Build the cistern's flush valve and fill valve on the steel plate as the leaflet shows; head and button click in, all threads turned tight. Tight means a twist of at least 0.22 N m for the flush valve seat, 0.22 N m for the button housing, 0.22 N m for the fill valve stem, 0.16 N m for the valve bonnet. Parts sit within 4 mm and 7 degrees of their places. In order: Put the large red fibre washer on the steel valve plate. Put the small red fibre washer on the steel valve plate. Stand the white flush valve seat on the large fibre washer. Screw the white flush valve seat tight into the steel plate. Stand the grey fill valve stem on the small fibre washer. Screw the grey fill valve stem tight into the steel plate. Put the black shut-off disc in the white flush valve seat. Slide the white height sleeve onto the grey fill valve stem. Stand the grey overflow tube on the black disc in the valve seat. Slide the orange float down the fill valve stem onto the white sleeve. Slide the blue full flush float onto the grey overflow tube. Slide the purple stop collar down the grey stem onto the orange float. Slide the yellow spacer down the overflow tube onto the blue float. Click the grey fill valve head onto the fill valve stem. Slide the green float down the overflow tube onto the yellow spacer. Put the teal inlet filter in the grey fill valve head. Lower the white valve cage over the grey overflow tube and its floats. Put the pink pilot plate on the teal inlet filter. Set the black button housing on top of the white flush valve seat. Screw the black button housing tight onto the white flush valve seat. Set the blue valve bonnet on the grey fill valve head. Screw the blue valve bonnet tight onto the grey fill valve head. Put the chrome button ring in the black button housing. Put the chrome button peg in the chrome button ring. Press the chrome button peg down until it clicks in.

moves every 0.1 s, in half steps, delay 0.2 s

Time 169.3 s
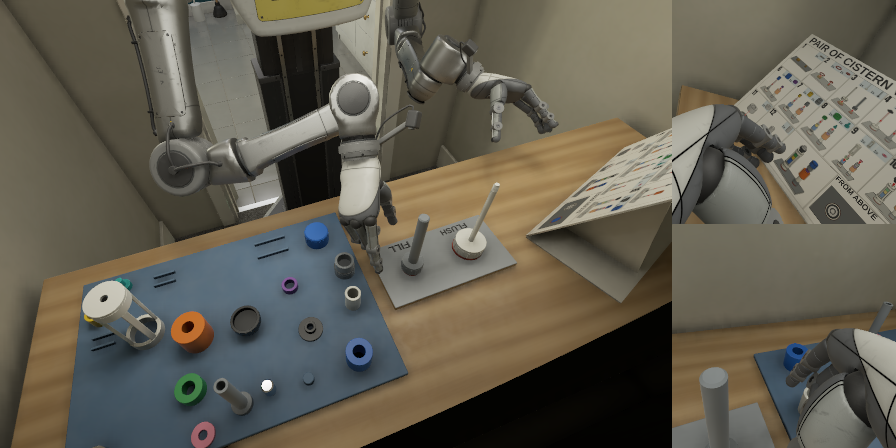C552 R511622332539591485466499406056t511502634i516602636m506547580r489543571e418606371 L592614400523546414403500474104t509510633i525388635m506387635r489387631e543610520

R411512423498476494500t503510492i500490493e372454489
R415512423498476494500t502508492i500490491e382450494
R423516431498480494500t501504495i500496495e400452500
R432522441498484494500t501502497i500497497
R450530456498488496500t500507500i500493499m500500499r500500499
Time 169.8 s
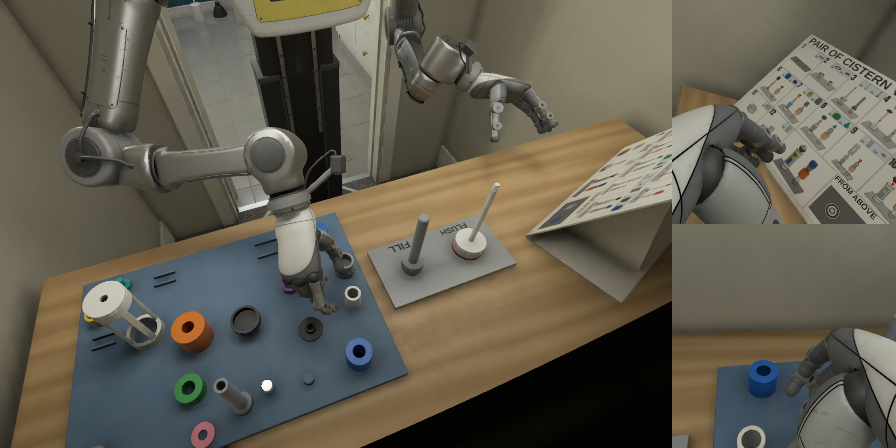C552 R492626315545589493484500401034t514516626i517586627m506547580r489543571e392598369 L592614400523546414403500474104t509510633i525388635m506387635r489387631e543610520

R467536473498492496500t500498501i500499499m501500500r499500500
R482530487t500501500i500499500r500500501
Rt500510499i501490497m500500498r500500498
R498502500500500500500t500500499i500501499m500500501r501500500
Rt500503499i500498499m499500500r500500499
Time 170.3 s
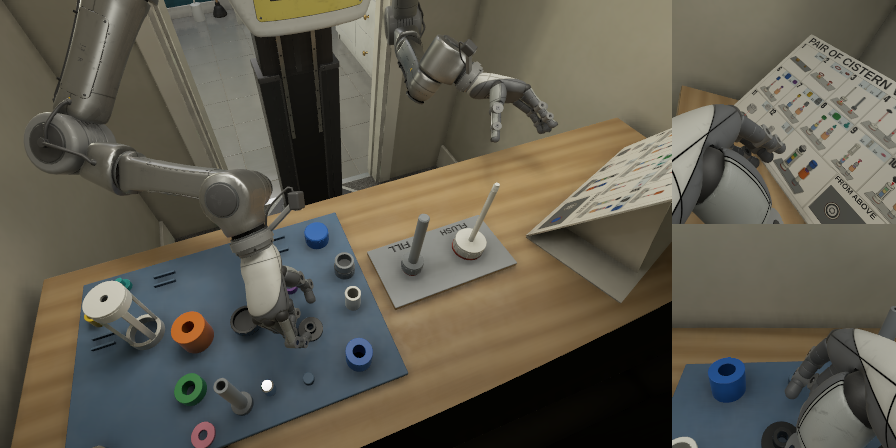C552 R482634307548588496492500400027t514520625i517580625m507547579r489543571e379593371 L592614400523546414403500474104t509510633i525388635m506387635r489387631e543610520

Rt499494499i499507500m500500501r500500501
hold
R500504502
R500518500
R500530500500502500500
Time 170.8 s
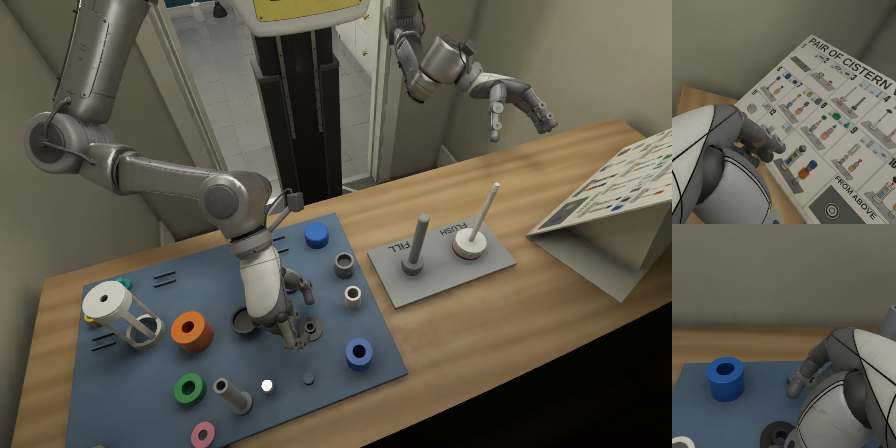C552 R482634307548588496492500400031t514518624i516583624m507547580r489543571e379593371 L592614400523546414403500474104t509510633i525388635m506387635r489387631e543610520

R500532500
R500532502e506510506
R500530504
R500520502500500500500
R500508502
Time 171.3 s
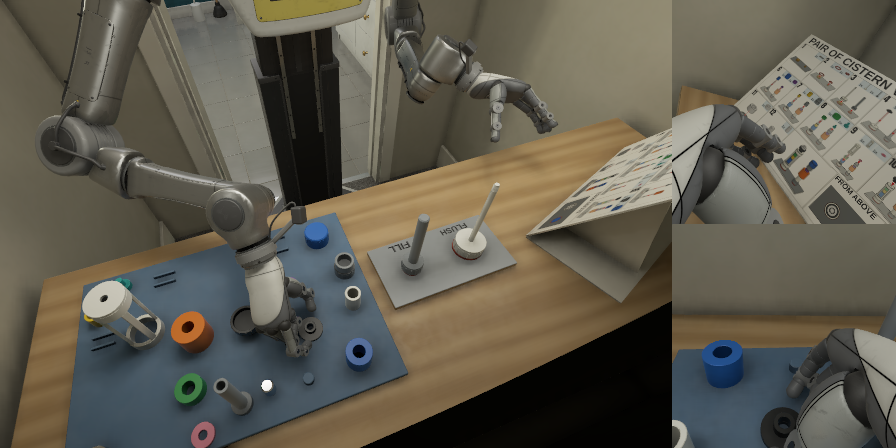C552 R482643306548588496491500400031t514518624i516584624m507547580r489543571e381596374 L592614400523546414403500474104t509510633i525388635m506387635r489387631e543610520

hold
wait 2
Rt501505499i501496499
Rt501507499i501493499
Rt501508500i501490500
Rt501507500i500495500
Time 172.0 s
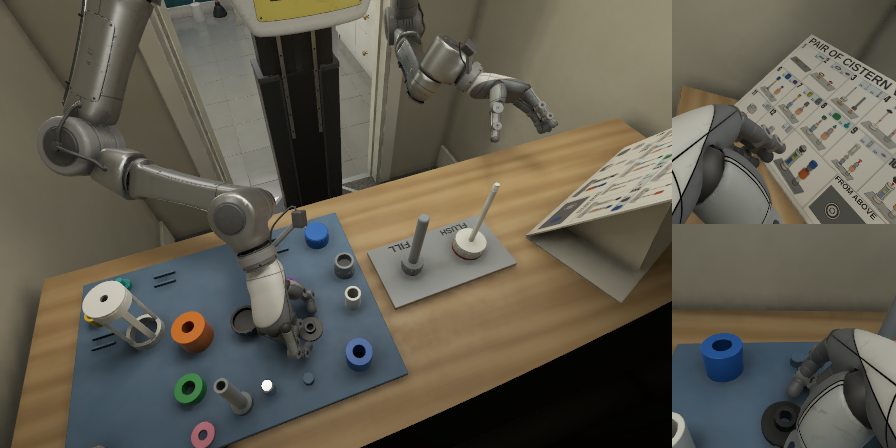C552 R482644306548588496491501400028t515520622i517581624m507547580r489543571e381596374 L592614400523546414403500474104t509510633i525388635m506387635r489387631e543610520

Rt500498500i500499500
Rt500502499i501497498r500500499
Rt500502499i501495498m500500497r500500497
R500500502t500505500i501495499
Rt500505500m500500496r500500497
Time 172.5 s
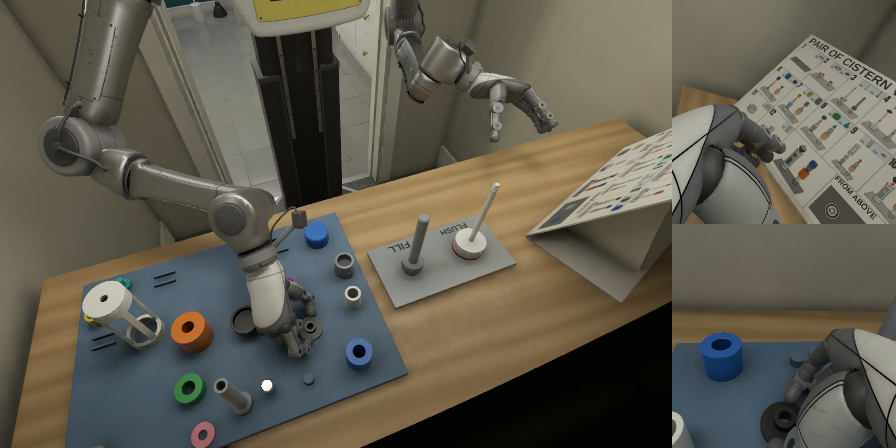C552 R482644306548588496491500400021t515524622i517576623m507547580r489543571e381596374 L592614400523546414403500474104t509510633i525388635m506387635r489387631e543610520

Rm500500497r500501498
Rt500504499r500501498
Rt500504499
R500498500
R500490502
R500478502
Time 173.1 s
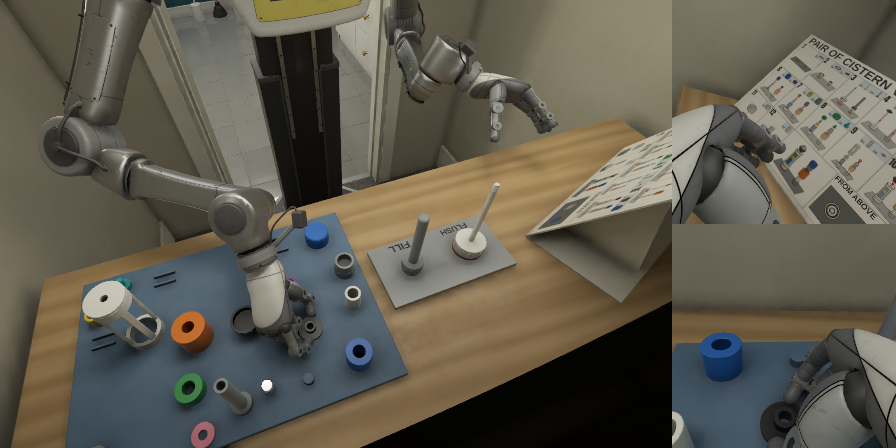C552 R482644306548588496491500400020t515525622i518575623m507547575r489545566e381596374 L592614400523546414403500474104t509510633i525388635m506387635r489387631e543610520

R502466502t500506499i500494498m500500498r500500499
R504450502500498500500t500504500i500495499m500500497r500501497
R508432506500496500500e493470474
R524414513500492500500t501505499m500501498e499466462
R543404524500488500500r500500499e514466454
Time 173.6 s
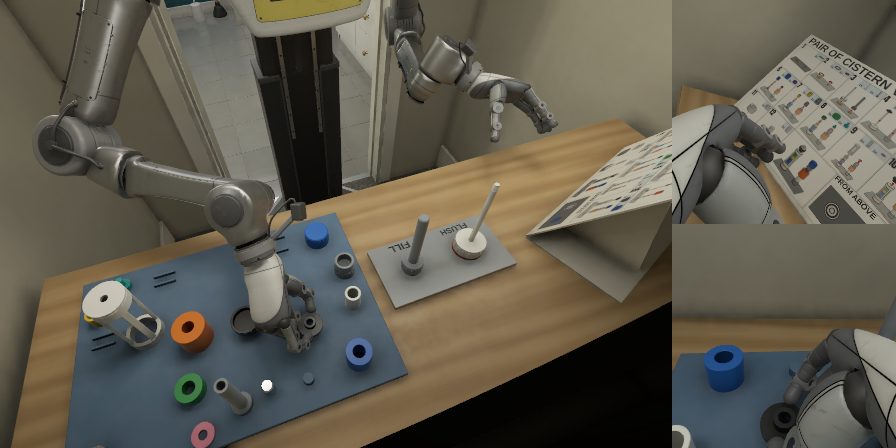C552 R483636307548588496492500400020t515524622i517575624m507547572r489545564e380592371 L592614400523546414403500474104t509510633i525388635m506387635r489387631e543610520

R567406535500486500500t501507498i501494498m500501498r500500499e534474449
R584414545500484500500m500500498r500501498
R598426554500480500500t501506499m500500498
R604434556500478500500t501507499i501493498e582490451
R608440558500478500500t501508498i501492497r500500499e590488451
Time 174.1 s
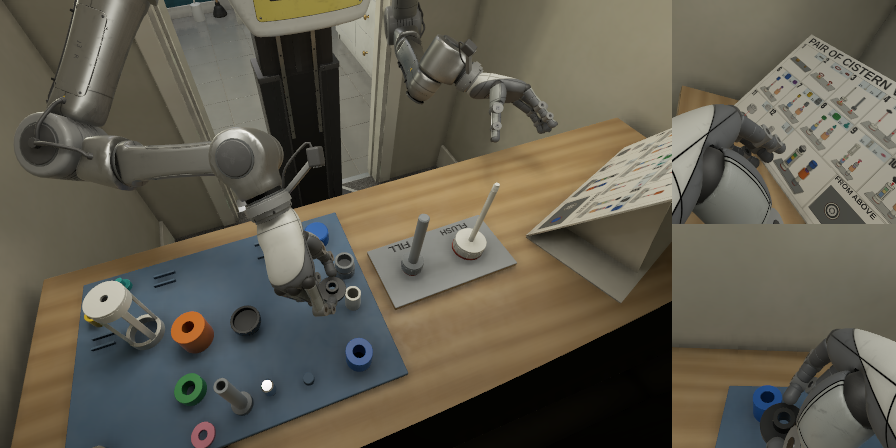C552 R498614314548588501503500400021t515525622i517575624m507548569r489546562e390587359 L592614400523546414403500474104t509510633i525388635m506387635r489387631e543610520

R608446558502478500500t501509498i501491497m500500499e596486456
R610452560502476500500t501510497i502490496e599486464
R610454560500476500500t501510497e601484468
R608458558500476500500t501510497e601482474
R604460558500478500500t501510498e599480480
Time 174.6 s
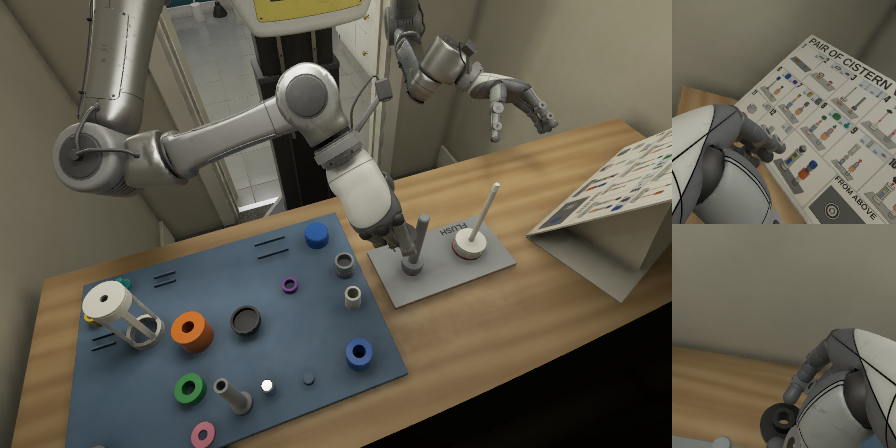C552 R526600329546588511523500403020t515525622i518575624m507548568r489546560e414584349 L592614400523546414403500474104t509510633i525388635m506387635r489387631e543610520

R596462552500480498500e593478485
R584466547500482498500e582478489
R571478541500484498500
R561492534500486498500
R543508526500490498500
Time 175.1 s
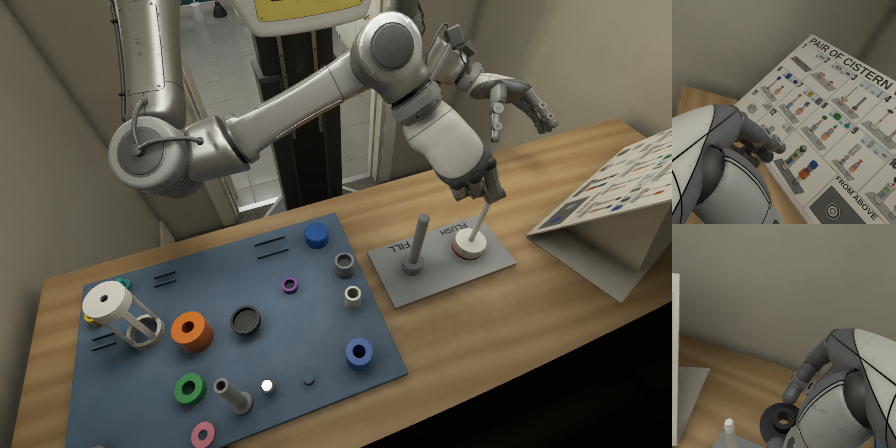C552 R549592342544588518538500408020t515525622i518574624m507548568r489546560e434580345 L592614400523546414403500474104t509510633i525388635m506387635r489387631e543610520

R523522515500494500500
R508522506
R500512502t501507498i500493498
Rt501505499i500496499
Rm500500501r500500501
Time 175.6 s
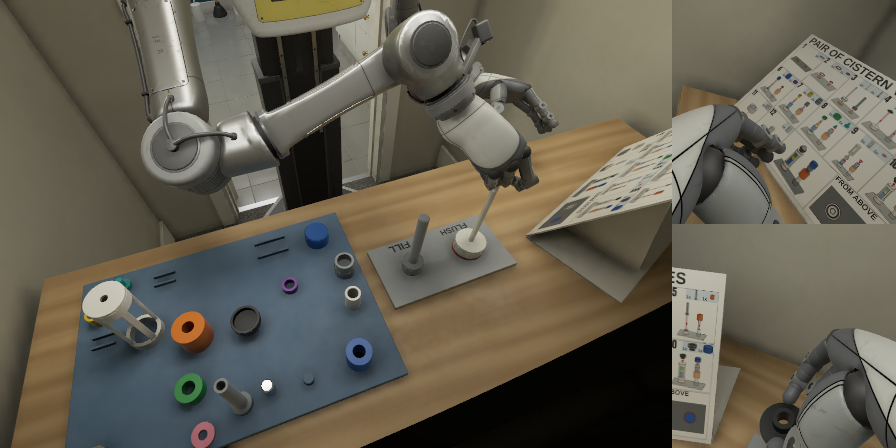C552 R559595347542588522546500411020t515525622i518574624m507548568r489546560e443580347 L592614400523546414403500474104t509510633i525388635m506387635r489387631e543610520

Rm500500502
Rr500499502
hold
R496498502
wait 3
R498498500502500498500
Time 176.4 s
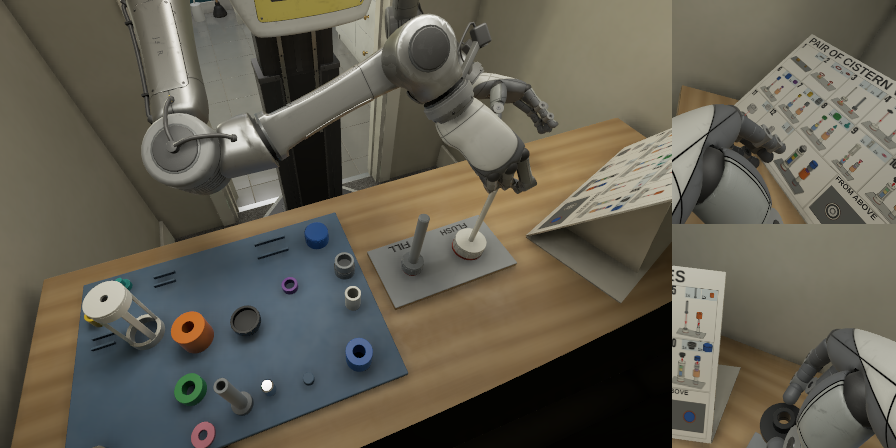C552 R559595347542588522546500411020t515525622i517575624m507548570r489545562e442580347 L592614400523546414403500474104t509510633i525388635m506387635r489387631e543610520

R498500498504500496500
R496502498504500496500
R496502498504500496500
R498504500504500496500
R498508500
R498512502
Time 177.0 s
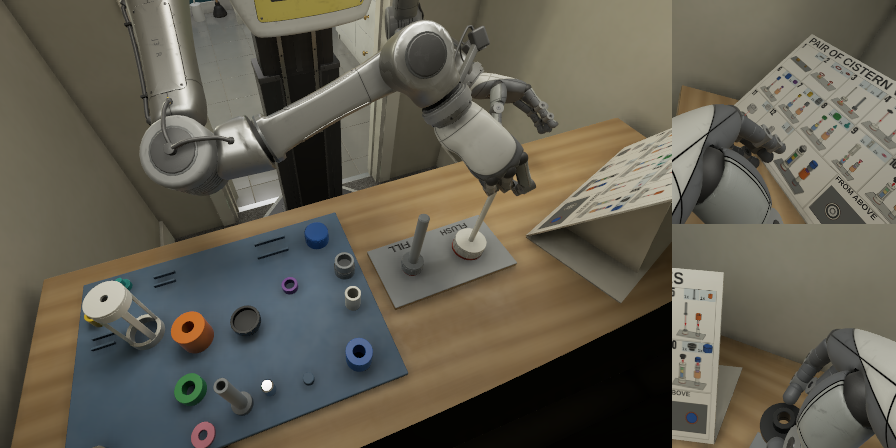C552 R559595347544586524546502411020t515525622i517575624m507548570r489545562e441581348 L592614400523546414403500474104t509510633i525388635m506387635r489387631e543610520

R498510502
R498506502
hold
hold
hold
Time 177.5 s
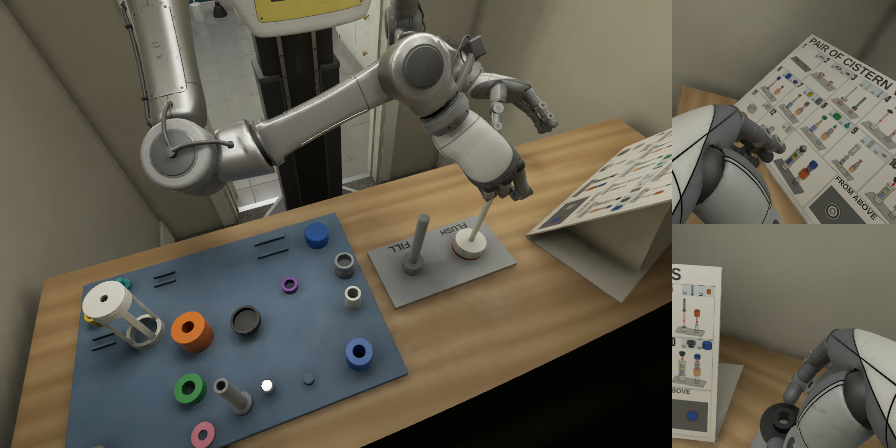C552 R559598347545586525546502411020t515525622i517575624m507548570r489545562e440583349 L592614400523546414403500474104t509510633i525388635m506387635r489387631e543610520

R498526502e494506504
R498556502
R498580500
R498590502
R496594502i500495498
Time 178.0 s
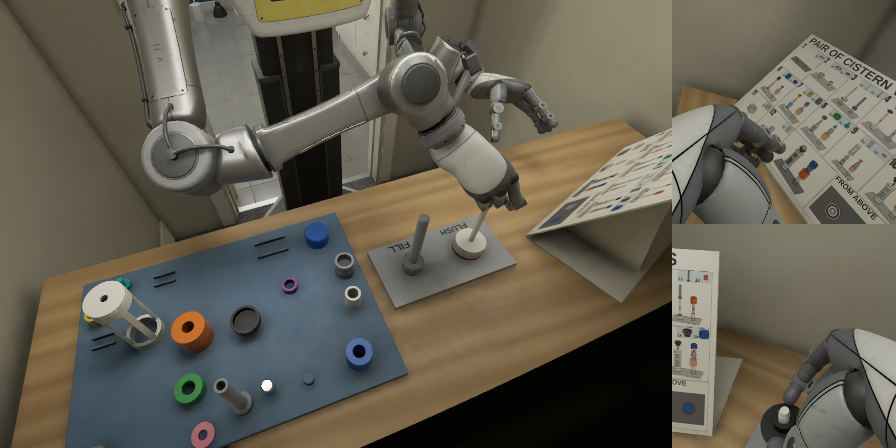C552 R559608347545586526546503411020t515525622i517575624m507548570r489545562e438587351 L592614400523546414403500474104t509510633i525388635m506387635r489387631e543610520

R496592502t502507499i501494498m500500499r500501499e487536532
R496584500t502508498i501493497r500501498
R498570500i501492497
R498554502t502509498i502490497m500500499
R498536502t502510498
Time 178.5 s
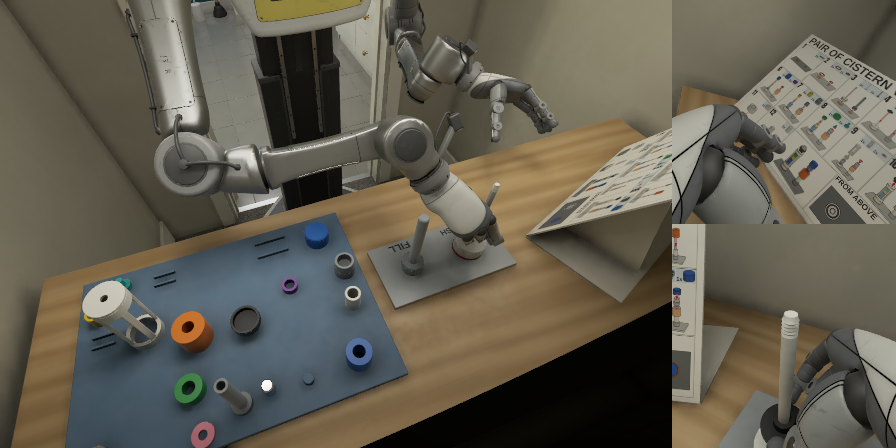C552 R559630347545586526546503411020t515525622i517575624m507548569r489546561e436596359 L592614400523546414403500474104t509510633i525388635m506387635r489387631e543610520

R496518502t502507498i501493498
R498504500500500500500t502504499i500496499
R498498500m500500501r500500501
Rt501504499
Rt501503499i500497499
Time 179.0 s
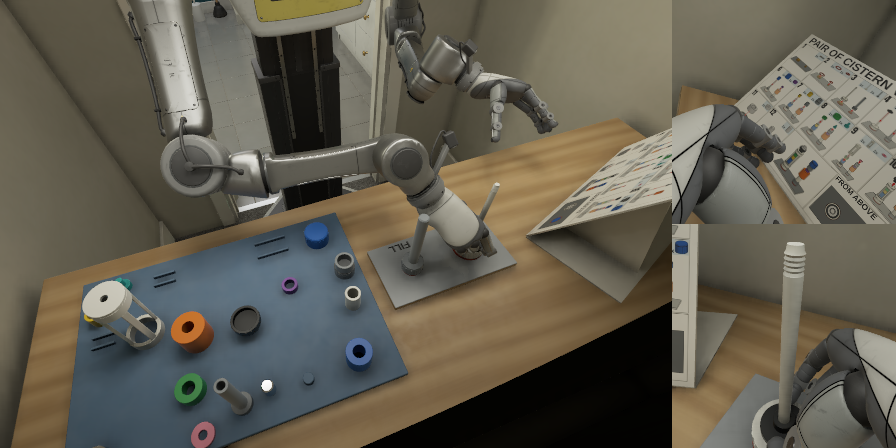C552 R559635347545586526546503411020t515525622i517575624m507548569r489546561e436598362 L592614400523546414403500474104t509510633i525388635m506387635r489387631e543610520

Rt500501500i500499500
Rt500499500i500501500m500500499r500500499
hold
Rt500498500i500502500
Rt499497500i499504500m500499504r500499503
Rt499494501i499507499m500499507r500499506
Rt499493502i499508501m500498508r500499506
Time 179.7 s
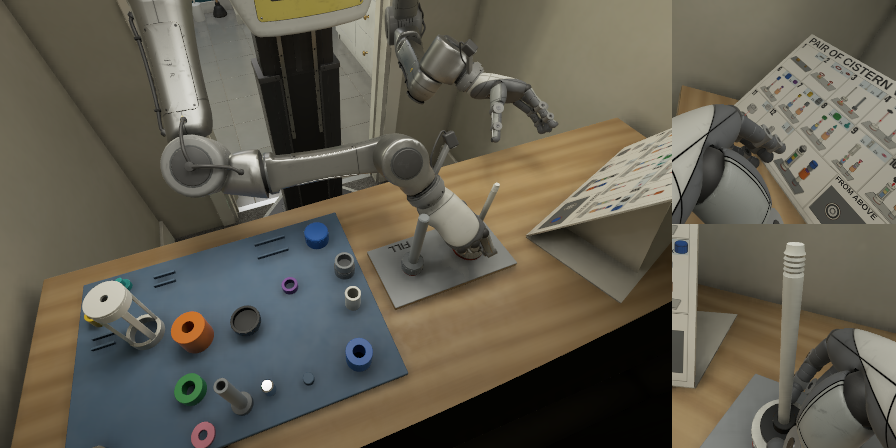C552 R559635347545586526546503411022t515524622i517576624m507548568r489546561e436598362 L592614400523546414403500474104t509510633i525388635m506387635r489387631e543610520

Rt499495502m500500507r500499506
Rm500500505r500498505
R498494502
R498472502
R498446500r500500501e501478476
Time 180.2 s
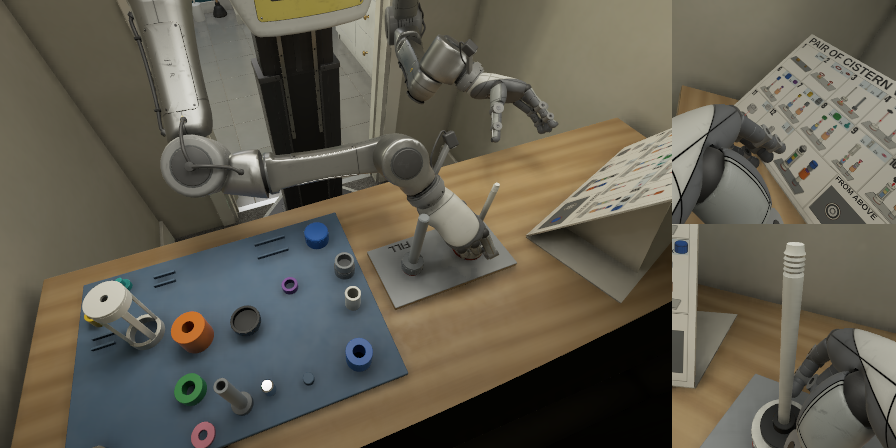C552 R559635347545586526546503411033t514517624i516585625m507547579r489544570e436598362 L592614400523546414403500474104t509510633i525388635m506387635r489387631e543610520

R498418500e503466466
R498402502e507460462
R500392502e513456462
R500390502i500499500e515452461
R498394500e517452463
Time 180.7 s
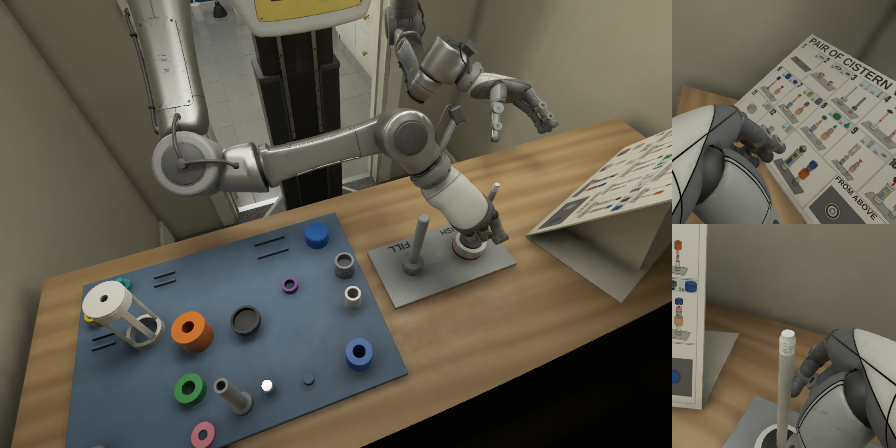C552 R559621347545586525546502411033t514516624i516585625m507547580r489543571e436593356 L592614400523546414403500474104t509510633i525388635m506387635r489387631e543610520

R498400502e517454467
R498414502e517458473
R498432502e515464479
R498460502
hold
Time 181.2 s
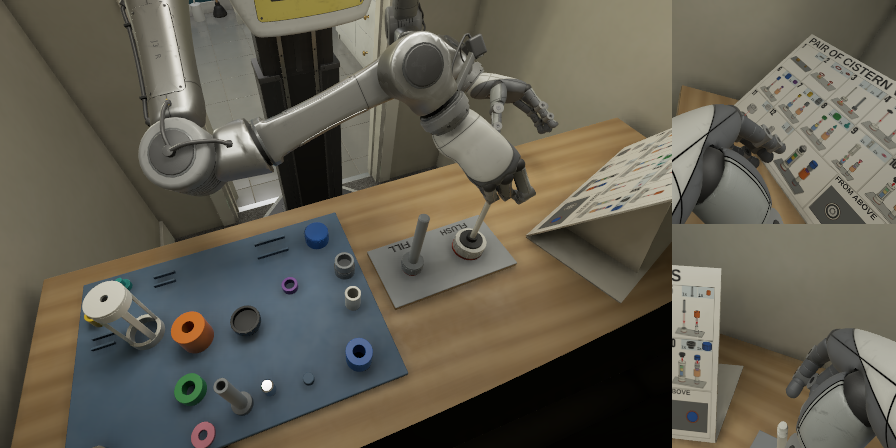C552 R559594347545586525546503411033t514516624i516584625m507547580r489543571e441580347 L592614400523546414403500474104t509510633i525388635m506387635r489387631e543610520

hold
hold
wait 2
Rt500498502i501504504m500500505
Rt498491507i503513509m499505524
Rt496481509i505521509m498530546
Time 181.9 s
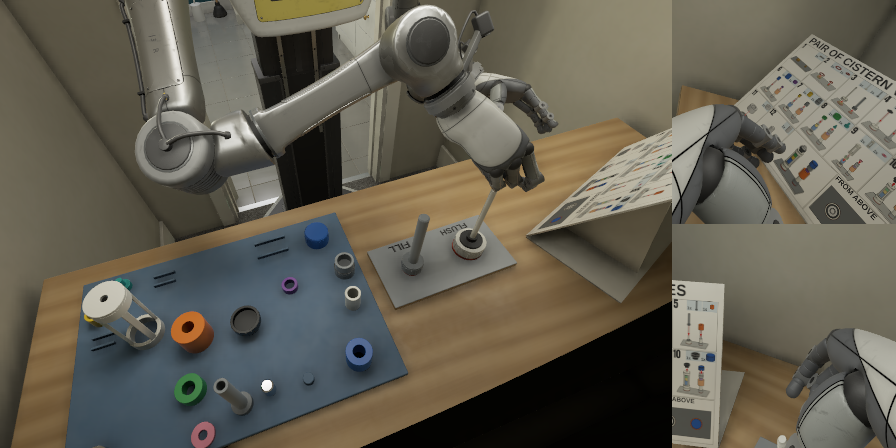C552 R559591347545586526546503411033t514516625i516584625m507547580r489543571e441579346 L592614400523546414403500474104t509510633i525388635m506387635r489387631e543610520

Rt496478506i505519505m499557547
Ri507513501m500557528
Ri505506500m502534507
Rt500497499m502515500
Rm501506500
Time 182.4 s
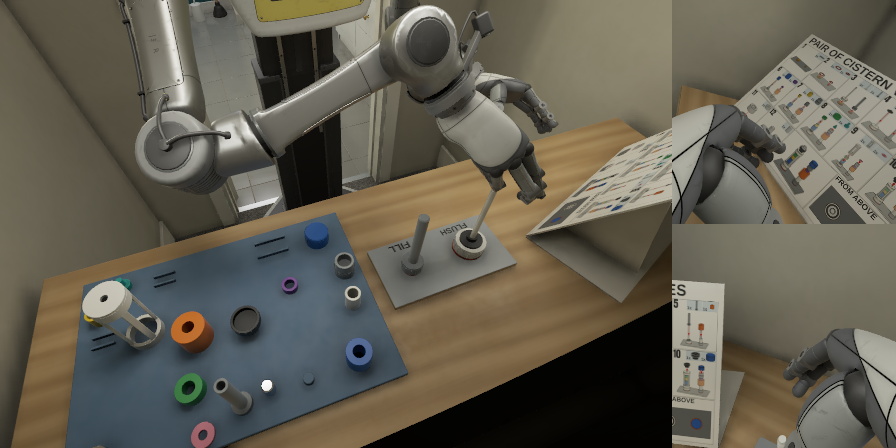C552 R559591347545586526546503411101t509492634i525612635m506607635r489543571e441579346 L592614400523546414403500474104t509510633i525388635m506387635r489387631e543610520

R492498500t500502500i500499500m500496500
R464496493498502502500t501506501i500496500m500490500
R433496483498502504500t501509501i500493500m500488500
R399506472498502504500t502510500i500494499m500489500
R381520464496502504500t502510500i500495498m500489500e386504498
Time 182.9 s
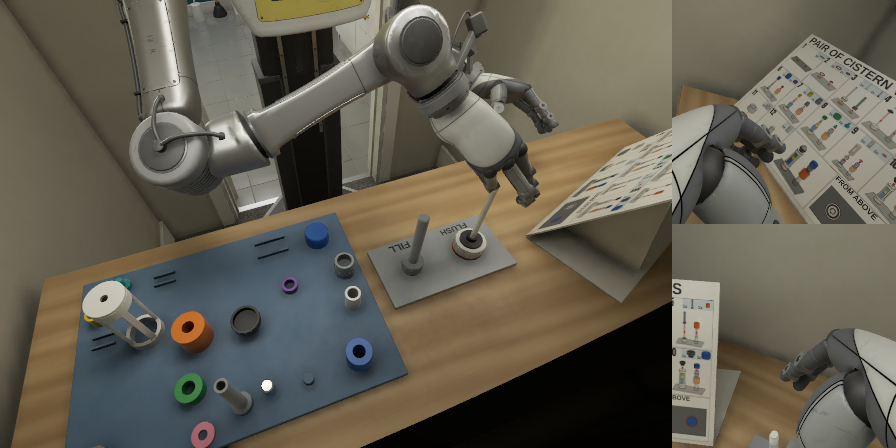C552 R555590346544586525545502411093t509495634i525605637m507604635r489543571e439579346 L592614400523546414403500474104t509510633i525388635m506387635r489387631e543610520

R380536457496502506500t502510500i500495499m500489500e378502503
R388550450496502508500t502510500i500493500m500489500e385498512
R410568439496502510500t502510500i500491500m500490500
R428582433494500512500t502510500i500489500m500495500
R430586435494498512500t501509500i500489500m500495500
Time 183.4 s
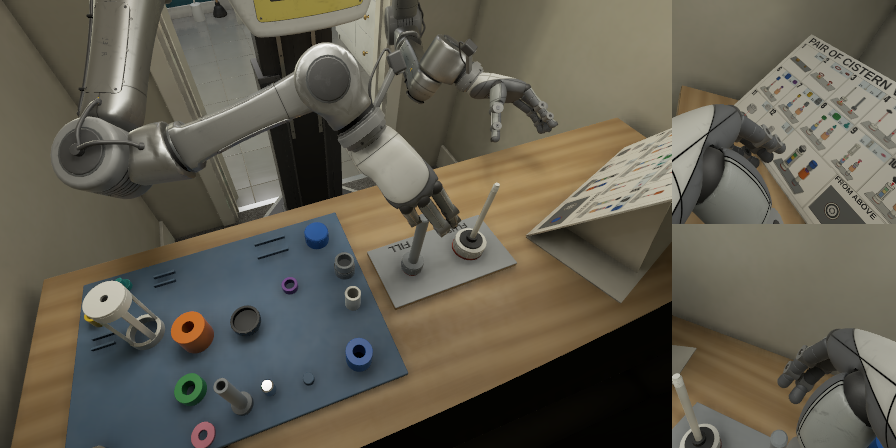C552 R527599334541589521543501410064t512511634i525595636m507586635r489543571e412580346 L592614400523546414403500474104t509510633i525388635m506387635r489387631e543610520

R422580443494496510500t500503500i500489500
R415566459494496508500t500502500i500495500e427494521
R419554475494498506500t500499500i501500500e433492522
R436546486496500504500t500505500i500499500m500497500r500500499e451500522
R460540491498500504500t500501500i500498500m501500500r500501500
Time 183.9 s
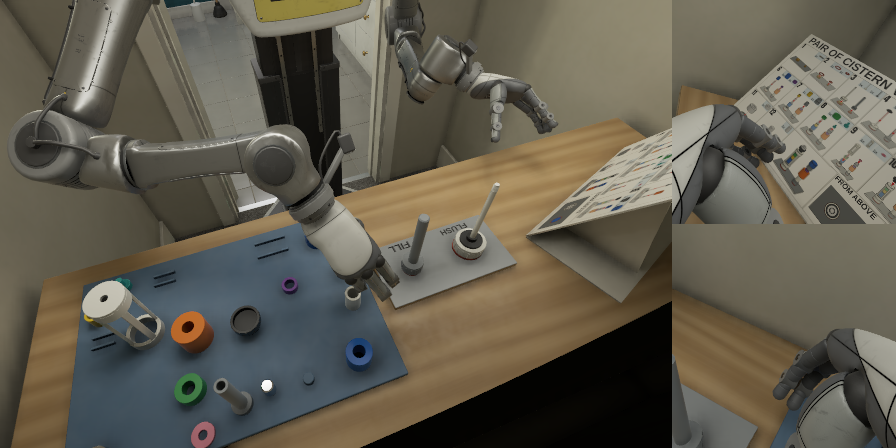C552 R507619320532593517546500411044t514520634i525581635m507580635r489543571e394580352 L592614400523546414403500474104t509510633i525388635m506387635r489387631e543610520

R482526497t500502500i500498500m500499500r500501500
Rm500501500r500500501
R500500502m500501500
hold
hold
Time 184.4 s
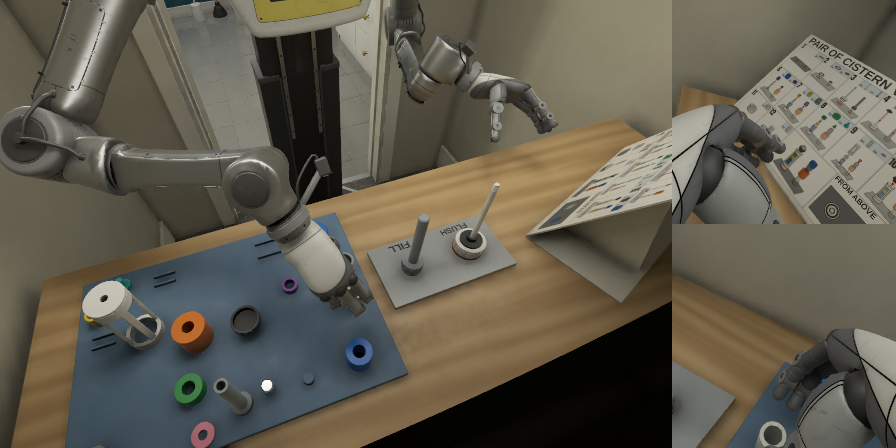C552 R500626318530594516546500411041t514522634i526580635m507579635r489544572e386581355 L592614400523546414403500474104t509510633i525388635m506387635r489387631e543610520

hold
R502498502
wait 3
R500510502
R502524502
R500530502
R500528502498500498500
